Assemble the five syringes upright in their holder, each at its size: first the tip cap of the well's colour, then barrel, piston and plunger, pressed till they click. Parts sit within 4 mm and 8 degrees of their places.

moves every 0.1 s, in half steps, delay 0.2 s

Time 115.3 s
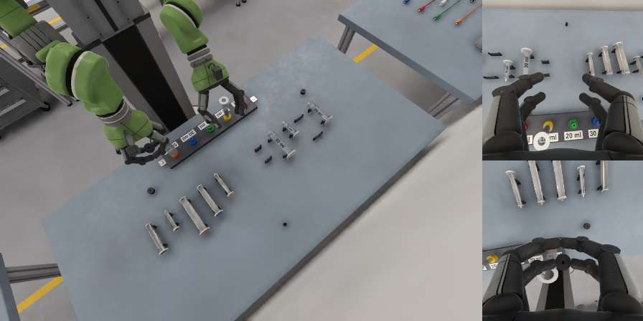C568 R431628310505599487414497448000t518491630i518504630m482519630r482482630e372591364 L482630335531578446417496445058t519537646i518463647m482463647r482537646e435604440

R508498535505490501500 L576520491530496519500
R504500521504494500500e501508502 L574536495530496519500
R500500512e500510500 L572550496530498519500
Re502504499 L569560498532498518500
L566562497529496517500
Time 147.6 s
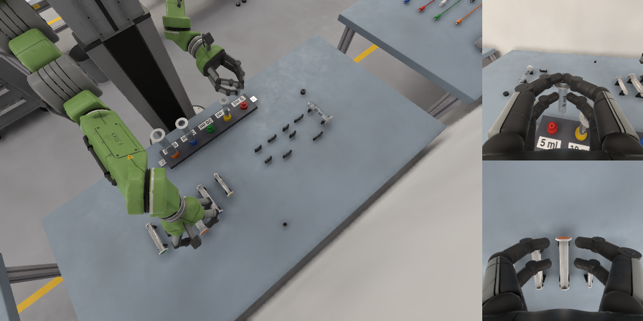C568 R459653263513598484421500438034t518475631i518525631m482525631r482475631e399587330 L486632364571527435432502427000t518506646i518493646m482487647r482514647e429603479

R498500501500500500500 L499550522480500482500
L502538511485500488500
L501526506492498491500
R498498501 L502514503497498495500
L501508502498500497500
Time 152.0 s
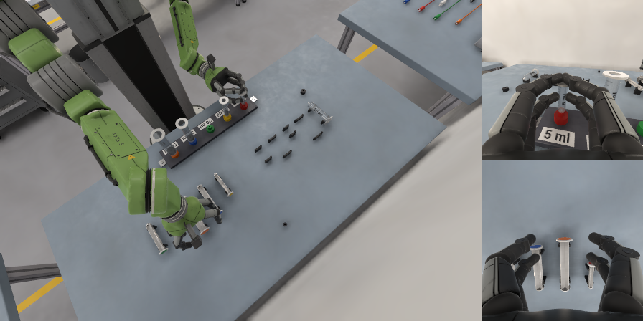C568 R460653263513598484421500438082t518451647i518549647m482549646r482451647e400587330 L488650371574496433433500426000t519504645i518495645m482488647r482512646e429611476

Rt500509500i500492500m500491500r500508500 L497504502500500500500t500491493i500518488m500524486r500478487
Rt500512500i500488500m500488500r500512500 L497500502t500514500i500492499m500498497r500503498
Ri500488500m500488500r500512500 L497500502t499524502i500472502m500479500r500521501
R499498503t500504500i500495500m500495500r500505500 Lt500528503i500469503m500475501r500524501
R499498503t500504500i500495500m500495500r500505500 Lt500521501i500470502m500476500r500521501
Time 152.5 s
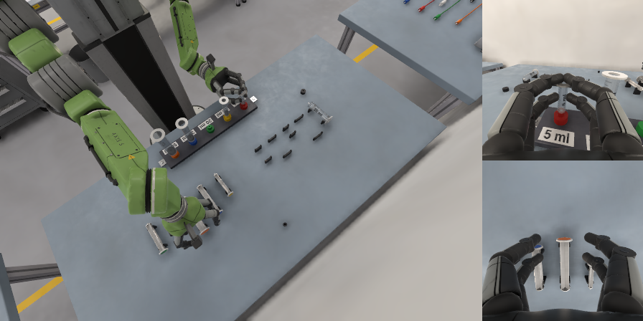C568 R460653263513598484421500438063t518461647i518540647m482539646r482460647e400587330 L488650371574496433433500426002t519511644i518493643m482486645r482514645e429611476

Rt500507499i500491499m500491499r500509499 L494498506t500510500i500481500m500490500r500509500
Rt500502500i500498500m500498500r500502500 L485496514i500495500m500498500
Rt500507499i500491499m500491499r500510499 L473496521i500502500m500502500
Rt500499500i500502500m500503500r500497500 L464492525501500502500i500505500m500502500
Rr500497500 L459484521502500503500
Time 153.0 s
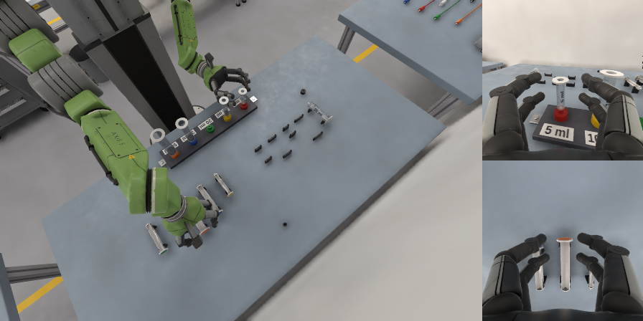C568 R460653263513598484421500438047t518468646i518531646m482531646r482469646e400587330 L486650372574496433433500426061t519536647i518459646m482462646r482536646e431610478

Rm500505501 L455462504508500509500
L454440482516500514500
L454426460521502520500
L461424449522502521500
L484440444525502522500
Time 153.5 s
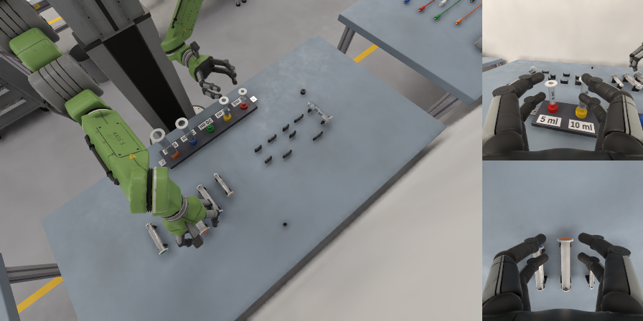C568 R460653263513598483421500438050t518467646i518532646m482534647r482467646e400587330 L475640373574508433433501426057t518536647i518464647m482463646r482536647e453606481

L507462442527504525500
L528484446527504525500
L542498446527504525500e414526444
L554508446527504525500e428532420
L561516446526504527500
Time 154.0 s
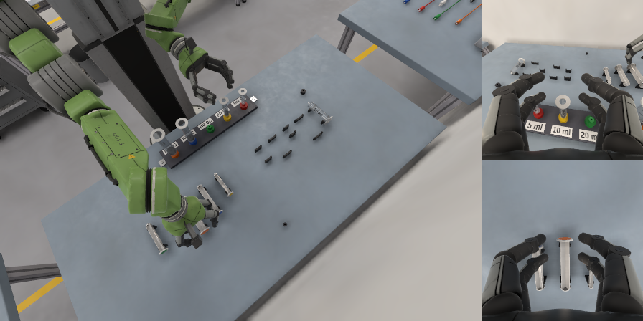C568 R460653263513598484421500438050t518467646i518533646m482534647r482467646e400587330 L475631358567540437431503428057t518536647i518464647m482464646r482536647e442608475

L566526448526504527500
L569532448527504525500
L573534451528504527500
L576532456528504527500
L578532462527504525500
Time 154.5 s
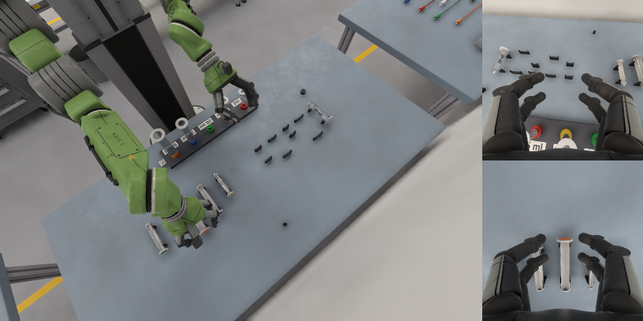C568 R460653263513598484421500438050t518467646i518533646m482534647r482467646e400587330 L490637345553566447428503431057t518536647i518464647m482463646r482536647e432614449

L579532468527504525500
L584530479529504524500
L587524489527504525500
L590520508527502525500
L594516527526502524500
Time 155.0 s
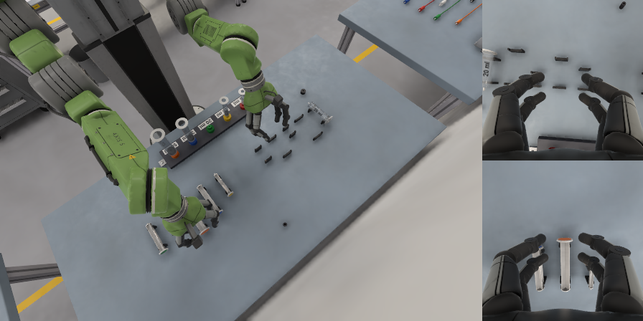C568 R460653263513598483421500438050t518467646i518533646m482534647r482467646e400587330 L514648335530590468424503435057t518536647i518464647m482463646r482536647e449610418

L589510549524502520500
L583502567519502516500
L578498574517502516500
L575500573517502516500
L565502561515502512500
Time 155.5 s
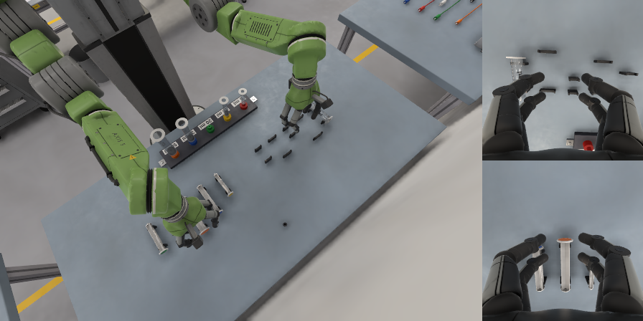C568 R460653263513598484421500438050t518467646i518533646m482534647r482467646e399587331 L537652346510599488422500437057t518536647i518464647m482463646r482536647e471599405

L552504543512500509500
L539506525508500505500
L526506512507500503500
L513504506
L505500504
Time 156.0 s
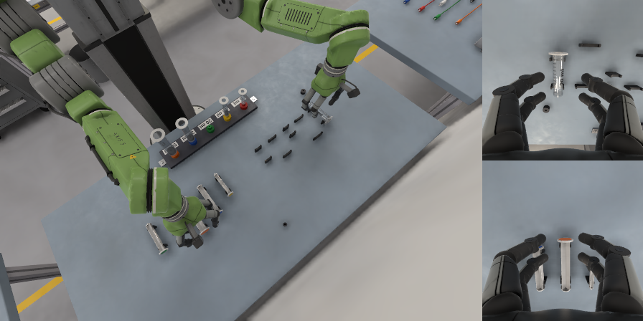C568 R460653263513598483421500438050t518467646i518533646m482534647r482467646e399587331 L552654359500600498421499438057t518536647i518464647m482463646r482536647e487589403

L499498503
hold
hold
hold
hold
hold
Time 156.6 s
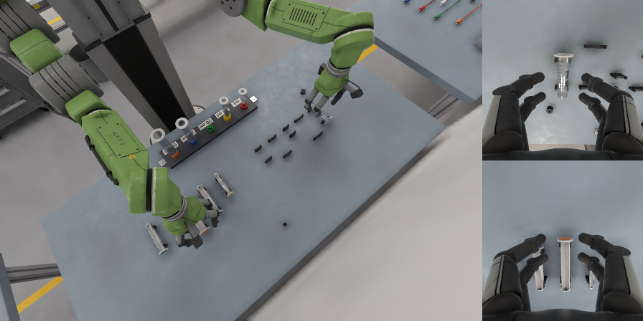C568 R460653263513598483421500438050t518467646i518533646m482534647r482467646e399587331 L554654359500600500421500438057t518536647i518464647m482464646r482536647e489587402

R493516500500502500500t500502500i500498500m500497499r500502500 L497516499t500497500i500503500m500503500r500497500
R490534499t500504500i500496500m500495499r500505500 L499532498500502500500t500492500i500508500m500508500r500492500
R492538498t500504500m500495500 L497536499t500488500i500512500m500512500r500488500
R495532499t500504500i500496500m500496500r500505500 L497528499t500488500i500512500m500512500r500488500
R496522500t500504500i500496500m500496500r500505500 L496520500t500488500i500512500m500512500r500488500
R497510502t500504500i500496500m500496500r500505500 L496508500t500496499i500505499m500504499r500495499
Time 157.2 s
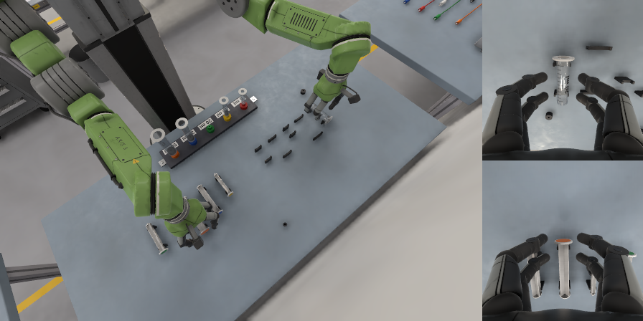C568 R459658262513598484421500439044t518470646i518530646m482530646r482471646e399589330 L554660359499600500421499439042t518529647i518470647m482470647r482530647e490587401

Rt500504500i500496500m500496500r500504500 L497500502t500488496i500517495m500516495r500483495
Rt500504500i500496500m500496500r500504500 L497498502t500497500i500504500m500504500r500496500
Rt500504500i500496500m500496500r500504500 Lt500494499i500508498m500508498r500492498
Rt500504500i500496500m500496500r500504500 Lt500485494i500522490m500521491r500479491
Rt500504500i500496500m500496500r500504500 Lt500478489i500531483m500530484r500470484
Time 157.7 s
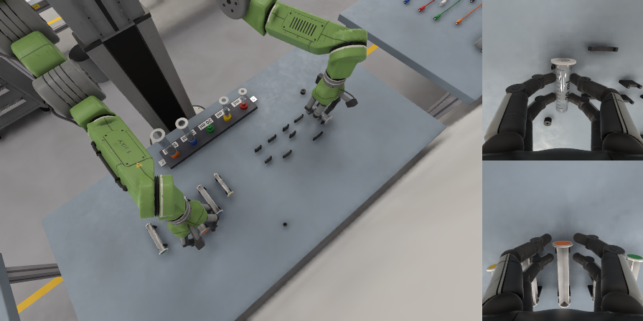C568 R459662262513598484421500439033t518476646i518525646m482525646r482477646e399589330 L554663358500600500421499439018t518517645i518483645m482483645r482517645e490588401

Rt500504500i500496500m500496500r500504500 Lt500482491i500527486m500526487r500474487
Rt500504500i500496500m500496500r500504500 Lt500484492i500524489m500523489r500477489
Rt500504500i500496500m500496500r500504500 Lt500485493m500522490
Rt500504500i500496500m500496500r500504500 Lt500484493
Rt500504500i500496500m500496500r500505500 Lt500483492i500525488m500524489r500476488
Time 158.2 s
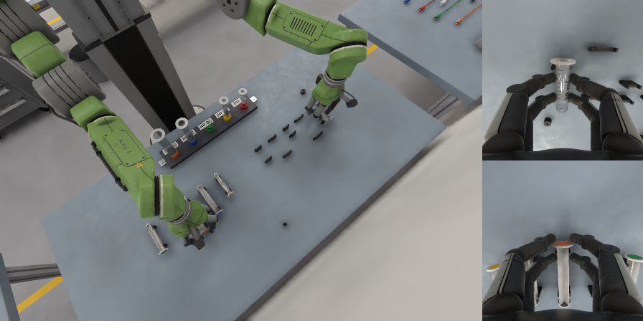C568 R459662262513598483421500439020t518483646i518518646m482518646r482483646e399589330 L554663358500600500421499439016t518516645i518484645m482484645r482516645e490588401

Rt500504500i500496500m500501500r500499500
Rt500504501i500496501m500501500r500499500
Rt500504501i500496501
Rt500505500i500495500
Rt500506500i500494500
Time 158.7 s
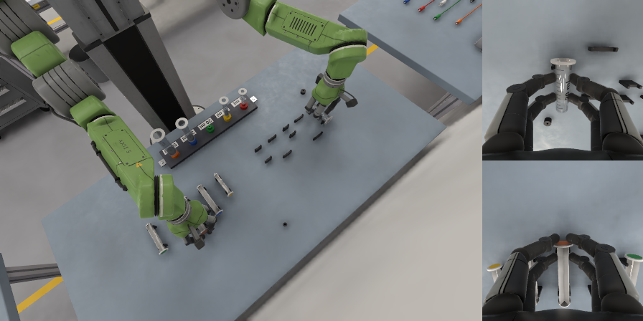C568 R459662262513598483421500439008t518489647i518513646m482517647r482484647e399589330 L554663358500600500421499439016t518516645i518484645m482484645r482516645e490588401

Ri500494500
Rt500504498i500493497m500493498r500508498
R497496502t500505497i500492496m500491497r500510497
R497488502i500494497m500493499r500508498 L497490502
R498480501497500499500m500494498 L496480500
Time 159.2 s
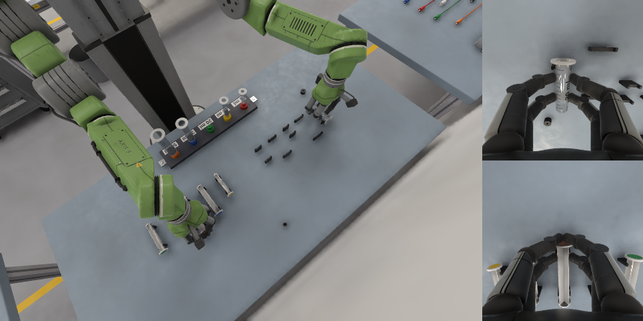C568 R459662262513598484421500439000t518495647i518507647m482516646r482485647e399589330 L554663358500600500421499439016t518516645i518484645m482484645r482516645e490588401

R505468501495500496500 L484468493499500498500
R515454505489498490500m500493498 L467456485495500496500
R527442507482496483500t500504498 L444444473491500494500
R535438511476496477500 L426436463490500492500
R531436523473496475500i500495498 L417434457490500492500
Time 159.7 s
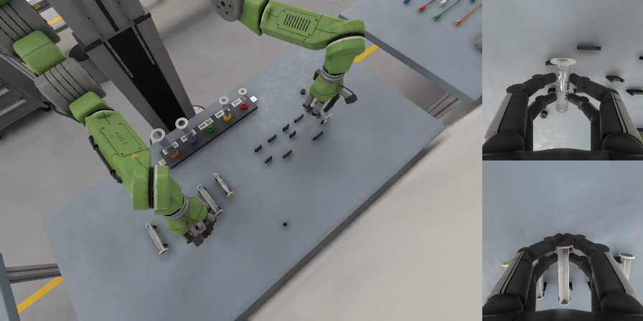C568 R462654262518596478421500438000t518495647i518507647m482516647r482486647e398590333 L550656356502600497421500439016t518516645i518484645m482484645r482516645e486589402

R519438535473496475500t500503499 L416436455488500491500
R506438548473496475500 L414442459485500491500
R495436557473496475500 L410446464484500489500
R487436567472496473500t500503498i500496498 L404450470479500485500
R479436574472496473500 L399456477475500482500
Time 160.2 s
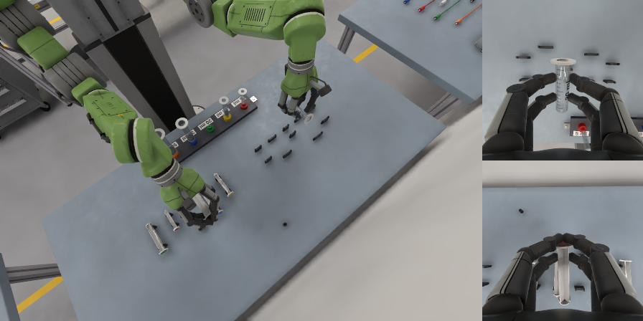C568 R468638269538583459424502435000t518495647i518507647m482516647r482486647e389600347 L531640345511599486421500439016t518516645i518484645m482484645r482516645e469596406

R474438579473496475500 L397466485473500479500i500526487m500525488r500475488
R472438581473496475500 L401476492470500478500
R470440582473496475500 L407484498469500477500
R467440584473496475500 L412488502469500477500
R464442583473494475500 L415494507469500477500
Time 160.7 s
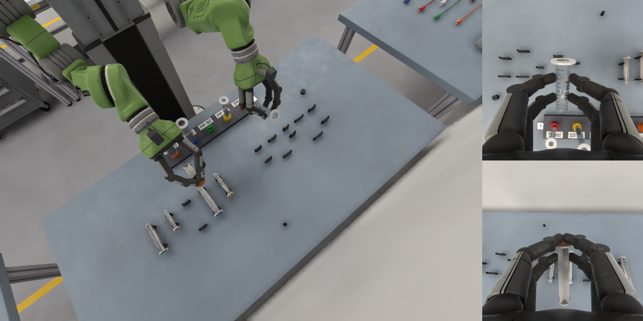C568 R463618290558556441427503432000t518495646i518507647m482516647r482486647e369609367 L503629339530588462421501439016t518516645i518484645m482484645r482516645e448606419

R459446579470494474500 L419498510469500477500
R454450575470496474500 L423500512469502477500
R445456571472496473500 L423502512468502478500
R429468560473496475500t500502499 L426504513468500478500
R418480550474496476500 L429506511468500475500
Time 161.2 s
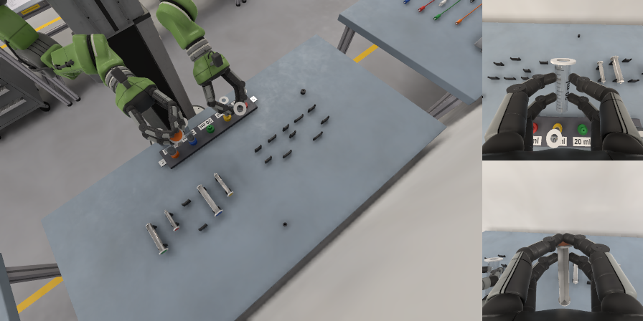C568 R453604309569528433430502428000t518495646i518507647m482516647r482486647e344611382 L484627340546568443421501438016t518516645i518484645m482484645r482516645e434613444

R425494539479496480500 L434510510468502475500
R441504529485496488500 L438514510469502477500
R460510520493498493500 L447520509469502477500
R477512512 L459530509468502475500
R487510506i500497498 L476544510467502476500
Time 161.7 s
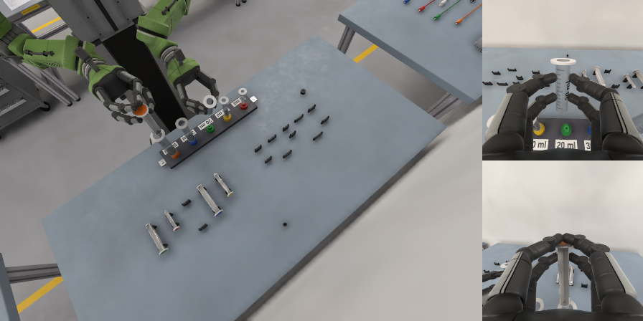C568 R435598321574501433433500426000t518494646i518507646m482516647r482486647e317606392 L466628343558539428422501438016t518516645i518484645m482484645r482516645e440613464

R494506501 L485558514469502477500
R497502499 L484564517477502481500
L483558518485500488500
L488546515491500494500
L493530511495500496500
